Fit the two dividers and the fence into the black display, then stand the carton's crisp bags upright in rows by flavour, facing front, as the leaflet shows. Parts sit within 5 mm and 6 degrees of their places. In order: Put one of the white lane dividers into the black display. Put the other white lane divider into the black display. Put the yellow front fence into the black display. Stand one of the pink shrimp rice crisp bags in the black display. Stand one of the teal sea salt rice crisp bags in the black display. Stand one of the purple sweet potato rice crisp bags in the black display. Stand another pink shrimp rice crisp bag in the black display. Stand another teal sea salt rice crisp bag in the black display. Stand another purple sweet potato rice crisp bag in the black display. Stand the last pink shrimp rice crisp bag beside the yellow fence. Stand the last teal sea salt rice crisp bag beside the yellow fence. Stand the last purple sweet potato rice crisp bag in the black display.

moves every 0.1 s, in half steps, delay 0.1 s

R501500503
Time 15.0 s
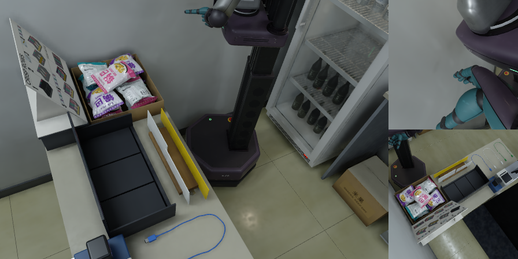C550 R516673556427535559569537563096t515488623i521606624m504606625r487607622l472604602e571568513

B502503504
B507512515
B514524529
B520536542
B525545552
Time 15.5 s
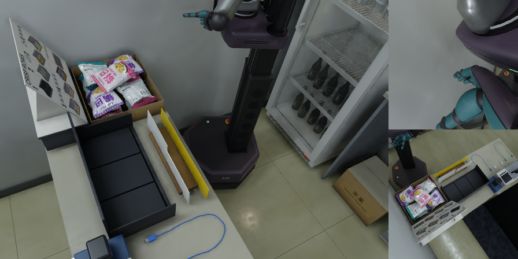C550 R513673546424535554564537567096t515488623i521606624m504606625r487607622l472604602e570568507

B528551559
B529553562
B528553562
B526549559
B523543552
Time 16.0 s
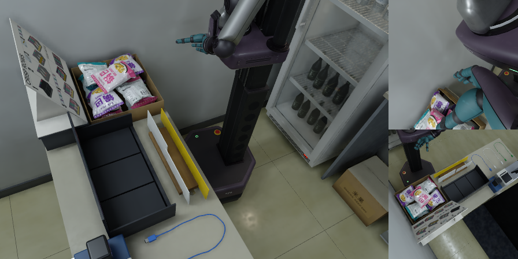C550 R505673499413535536548537580096t515488623i521606624m504606625r487607622l472604602e570568477

B519534541
B513523528
B507511513
hold
hold
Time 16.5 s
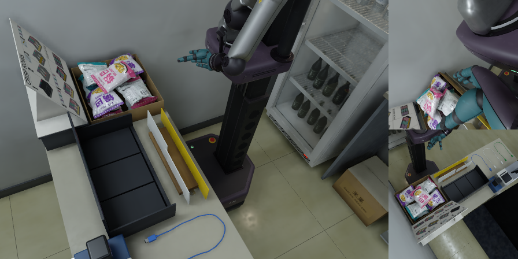C550 R506673477410535526539537584096t515488623i521606624m504606625r487607622l472604602e573568459

hold
hold
hold
hold
hold
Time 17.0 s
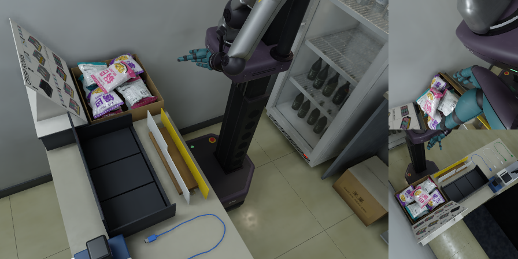C550 R506673478410535526539537584096t515488623i521606624m504606625r487607622l472604602e573568459

hold
E488498
E461495
E428490
E402487
E394486
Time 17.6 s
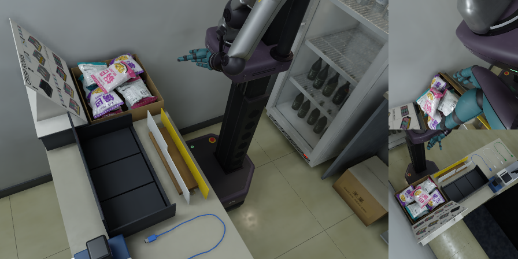C550 R506673478410535526539537584096t515488623i521606624m504606625r487607622l472604602e573568459

E406487
E437491
hold
hold
hold
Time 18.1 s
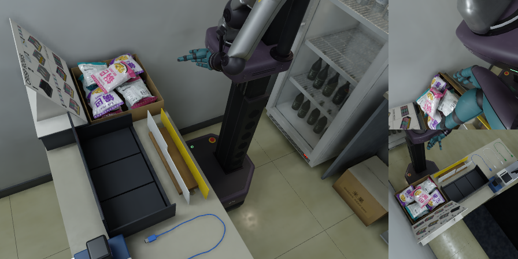C550 R506673478410535526539537584096t515488623i521606624m504606625r487607622l472604602e573568459

hold
R500500502
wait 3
Ri501500500m501500500r500484501l500495502
Ri502500500r500456492l502471507
Rm502500500r502437465l506442492
Ri502500500r503451448l507441464
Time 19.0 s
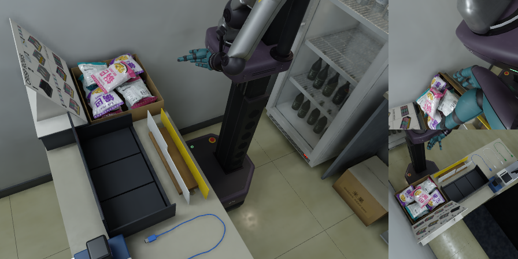C550 R506673478410535526539537584096t515488623i522605624m505606625r487589622l472596606e573568459

Rr503477456l505465455
Rl501492466
Rr500500495l500500486
Rr500500496l501500494
hold
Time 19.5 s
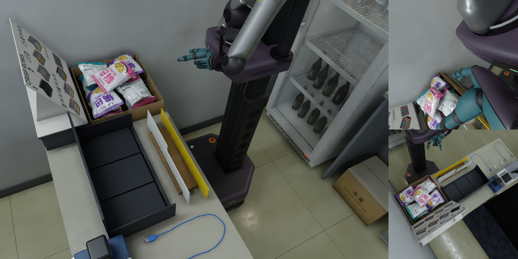C550 R506673478410535526539537584096t515488623i524605624m506606625r490540570l478539563e573568459

R498504502495502503500r500500498
R494508501489506506500r500500499
R488516500482510509500e487502492
R484522499475514512500e478502488
R478530498469518517500e472502485
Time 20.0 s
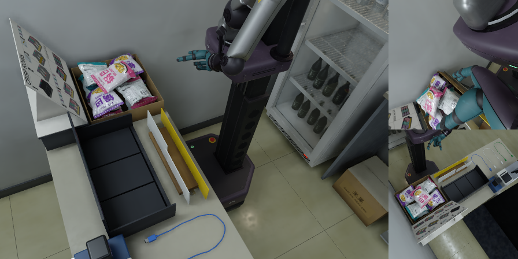C550 R505674478410534527540543581096t515488623i524605624m506606625r490540567l479539560e573568458

R476536498462522519500e469504480
R474542497455528522500e465506479
R472548495447534523500e459504478
R470554495443540524500e453506479
R469560492436546525500e447506480
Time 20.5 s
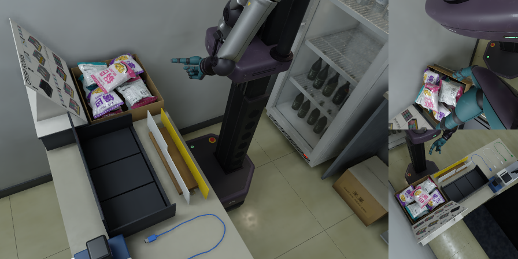C550 R500682477410529534544569557096t515488623i524605624m506606625r490540567l479539560e566570454

R471564493433552524500e440508481
R472566489429558524500e434508484
R472568487427564521500e428508485
R475570483423572519500e423510490
R476570477422578516500e420510493
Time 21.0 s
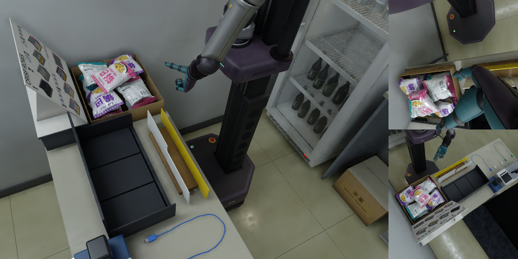C550 R494696475422534553539592499096t515488623i524605624m506606625r490540567l479539560e553572449

R478566474420582514500e417510499
R479562468421586510500e416512505
R480556464420588504500e415512509
R479548460421588498500e414512515
R480536456420588493500e415512519
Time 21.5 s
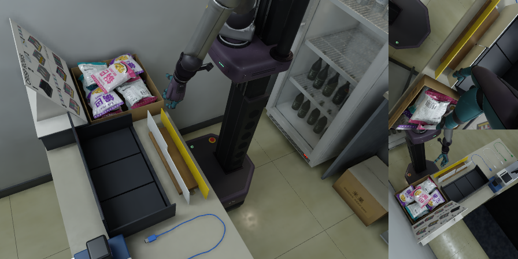C550 R490712469455563564507574433096t515488623i524605624m506606625r490540567l479539560e536574449

R478526455423588490500e416512523
R476516455423588486500e420512528
R473506457426584482500e423514533
R473494458429578479500e430512536
R472486462433572478500e436512537
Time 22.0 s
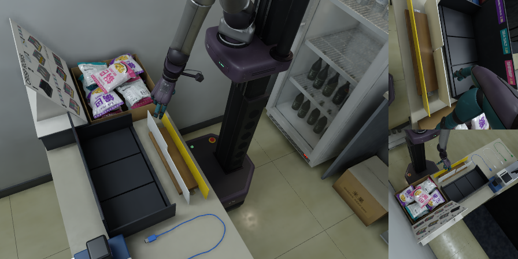C550 R487719457496594534457529414096t515488623i524605624m506606625r490540567l479539560e518577454

R472480466437566476500e441512536
R471476472441560477500e445512535
R471472479447552478500e451510534
R474470485453546479500e459508533
R477472490459538480500e466508528
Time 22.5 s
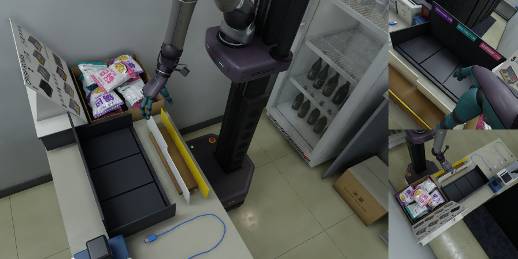C550 R481715448517597485422504438096t515488623i524605624m506606625r490540567l479539560e506579462

R481474492464530483500e473508526
R485480495472522487500e478506520
R488484498481516492500
R494490499489510496500
hold
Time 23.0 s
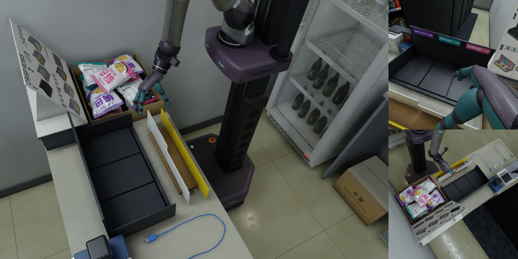C550 R477709445521588457410500456096t515488623i524605624m506606625r490540567l479539560e500580467

hold
hold
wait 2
R501498506
R503498507
hold
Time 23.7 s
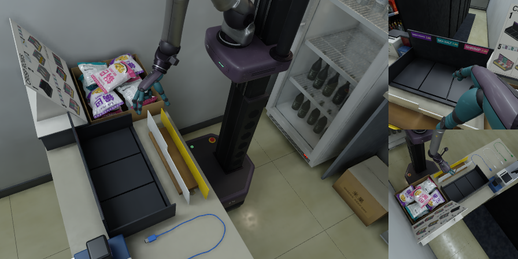C550 R477709445521587455409500458096t515488623i524605624m506606625r490540567l479539560e500580468

hold
hold
R502512502t500503501i500497501m500497500
R501526504t500504501i500495501m500498500r500500499
R503538505t500504501i500495501m500496500
R503540505500498500500t500505501i500494500m500495500
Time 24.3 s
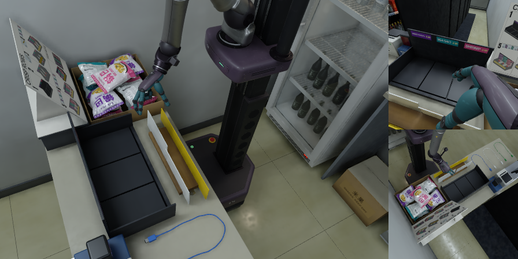C550 R477711445521587455409500458096t515490624i524603625m506604625r490540566l479539560e498582467

R503540505t500506500i500496500m500495500
R503540505i500495500m500495500
R503540505t500504500i500496500m500495500
R503540505t500505500i500495500m500495500
R503540505t500506500i500495500m500495500e477546482
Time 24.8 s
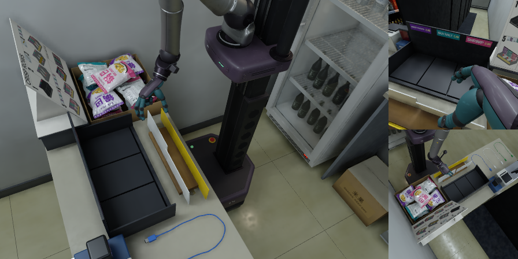C550 R477719446522587455410500457083t515498624i524595625m506598625r490540566l479539560e492591464

R503540505i500495500m500495500
R503540505500498500500t500505500i500495500m500495500
R505540505t500505500i500495500m500495500
R503538505t500505500i500495500m500495500
R503538505t500505500i500495500m500490500
